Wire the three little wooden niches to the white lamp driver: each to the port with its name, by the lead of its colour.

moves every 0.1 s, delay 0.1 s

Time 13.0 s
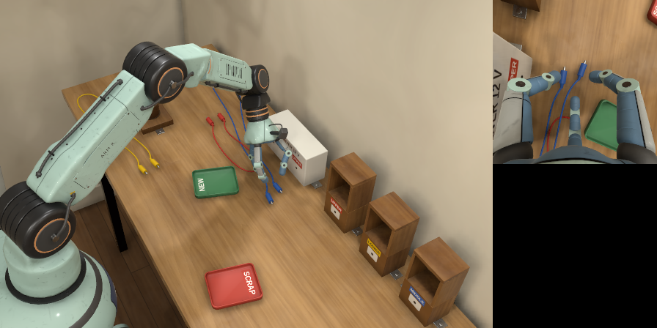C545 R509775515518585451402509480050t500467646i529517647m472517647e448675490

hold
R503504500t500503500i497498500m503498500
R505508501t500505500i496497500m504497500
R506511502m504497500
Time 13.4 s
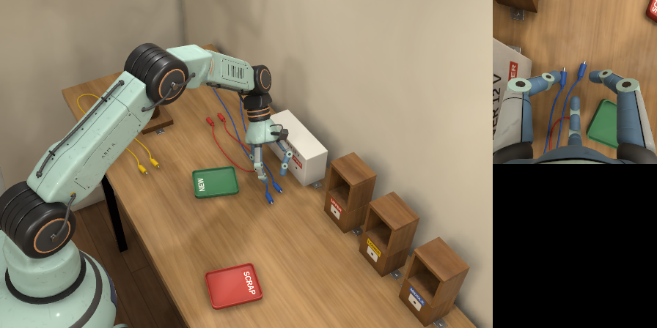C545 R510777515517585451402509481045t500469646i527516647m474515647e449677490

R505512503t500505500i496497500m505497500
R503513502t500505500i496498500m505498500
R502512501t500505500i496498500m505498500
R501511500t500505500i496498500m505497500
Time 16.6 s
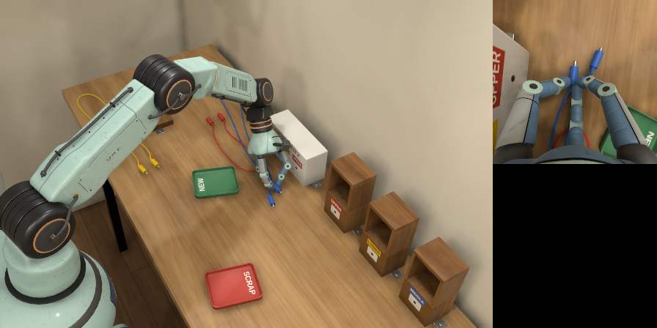C545 R510787517517586451402509481004t500484645i509504647m500504642e451685493

hold
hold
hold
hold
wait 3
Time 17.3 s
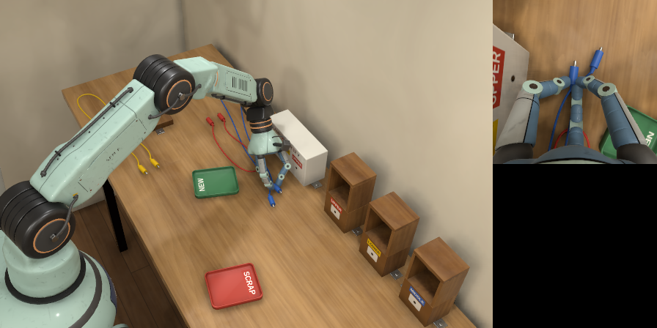C545 R511787517518586451402509481004t500484645i509504647m500504642e451685493

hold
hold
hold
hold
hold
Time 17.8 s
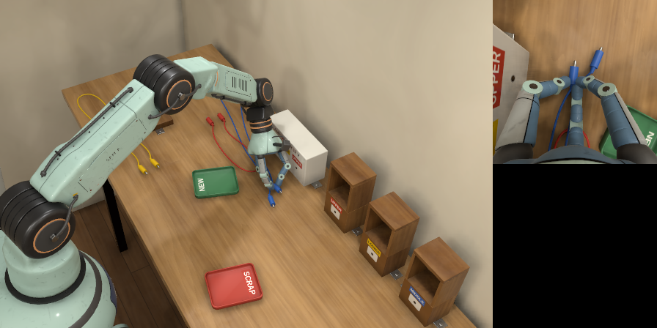C545 R510787517518585451402509481004t500484645i509504647m500504642e451685493

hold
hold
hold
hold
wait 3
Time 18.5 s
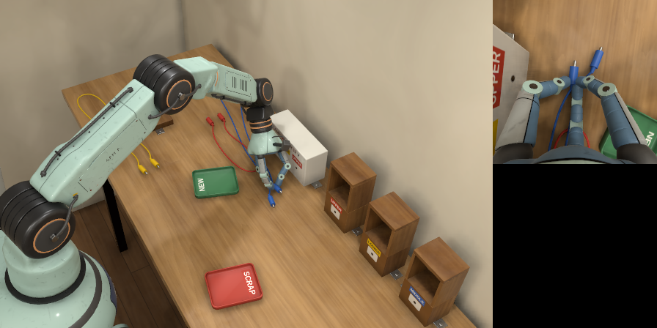C545 R510787517518585451402509481004t500484645i509504647m500504642e451685493

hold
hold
R500506498
hold
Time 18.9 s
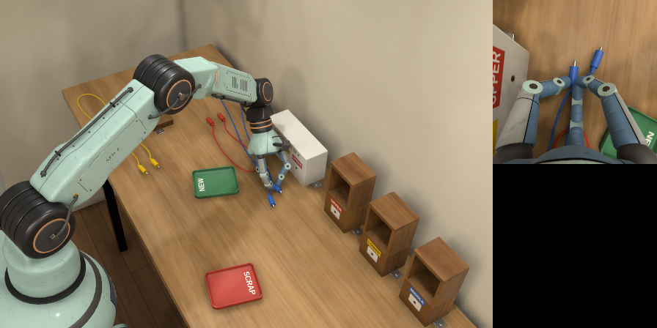C545 R510787517518585451402509481004t500484645i509504647m501504642e451685493

R500503498
R500498499
R502494496
R506492490500498500500t500530480i460479458m528480468
R510494484500496500500t500522486i462481464m525483474
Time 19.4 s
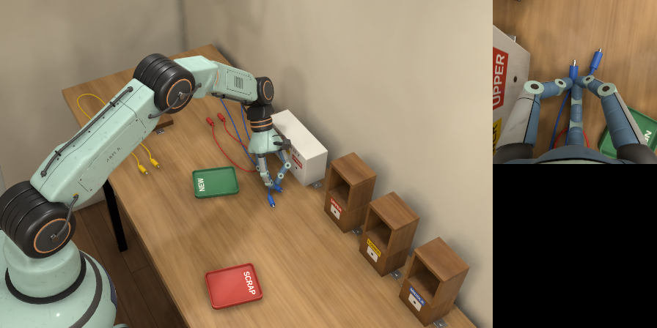C545 R511785516517585451402509480000t500493641i508497646m502502641e451682492

R512495480500494500500t500514492i467490473m518484482
R513498478500494500500t500493506i495506501m493499506
R512504479500495500500t500494505
R510508483500495500500t500497504m494498505
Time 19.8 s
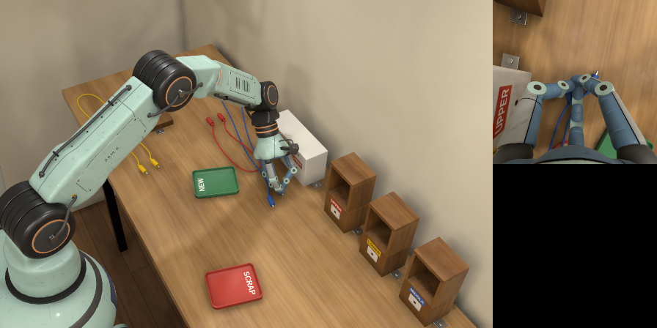C545 R517784506522586453404509472001t500489645i510499648m498504645e453678487

R509508486500496500500t500501502
R506506491500498500500t500504501
Rt500505500
Rt500506500
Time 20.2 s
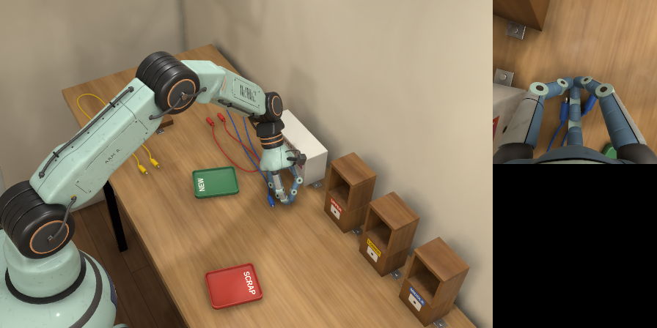C545 R520786502523586454406509468000t500490647i508502648m496503647e455678485

R500500500t500503498i493499497m503498498
Rt500505497i491497496m505496497
R500501500t500505497m506496497
Ri492497496m505496497
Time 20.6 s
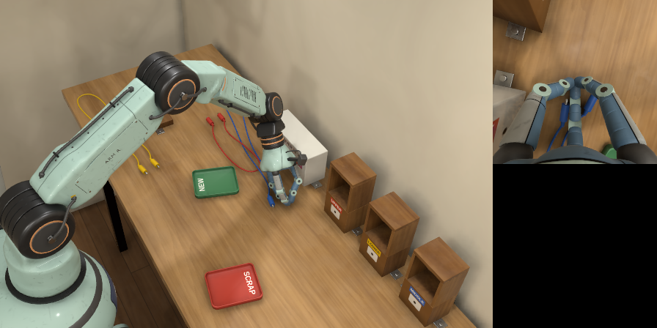C545 R520786502523586454406508468000t500491647i507502648m495503647e455677485

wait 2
R499499500500501500500t500501498i497500497m500499498
R496497501500503500500t500489500i509507499m488506500
R494495502500504500500t500479500i520513499m478512500
R494494501500505500500t500478500i522513500m477513500
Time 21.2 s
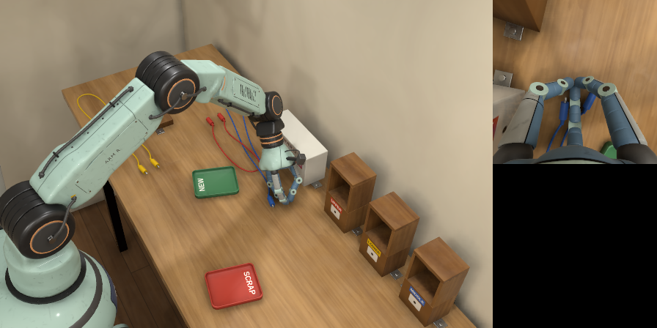C545 R518785502522586453405508471017t500482647i514507647m487508647e454677485

R493494501500506500500i516509500m484509500
R492494502500506500500m488506500
R491493502500506500500m492504500
R491493502500507500500i500501500m498502500
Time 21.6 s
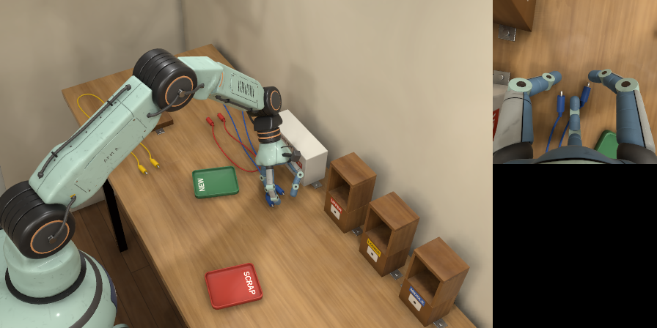C545 R514781503517586451402509481052t500467646i529516647m469517646e453675485

R491493501500507500500m501500500
R492493502500506500500m503499500
R492493502500506500500
R493493501500506500500
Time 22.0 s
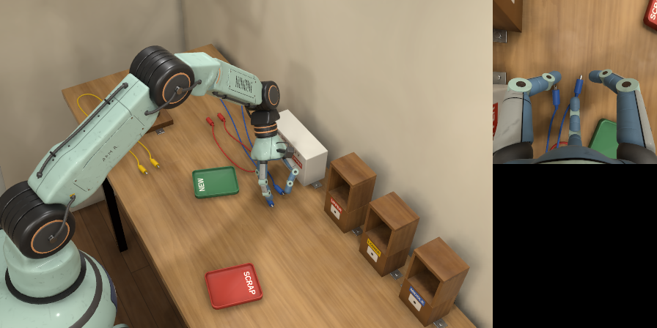C545 R511779504513586450401509490050t500467646i529517647m471517646e452674485

R494494501500505500500
R494495501500505501500
R494496501500504501500
R495496500499503500500
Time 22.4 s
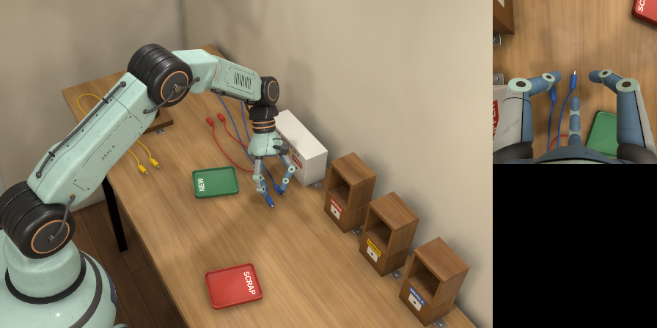C545 R508776504509586449400509497050t500467646i529517647m472516646e451673485

R497498500499502500500
R499499500
R500500500500501500500
hold
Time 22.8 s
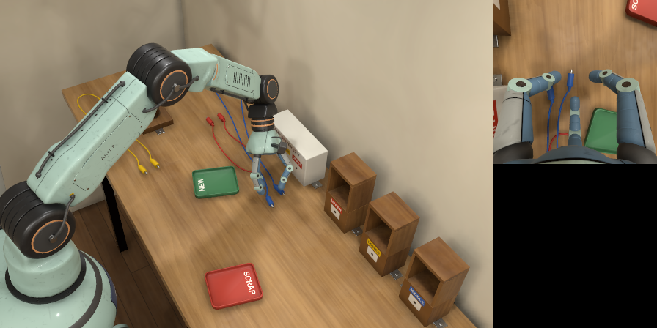C545 R508775504508585448400509499050t500467646i529517647m472516646e451673485

Rt500502500i498499500m501499500
R498503500500498500500t500505500i496498500m503498500
R496506500500496500500i496498500
R496510500500495500500t500504500i496497500m503498500
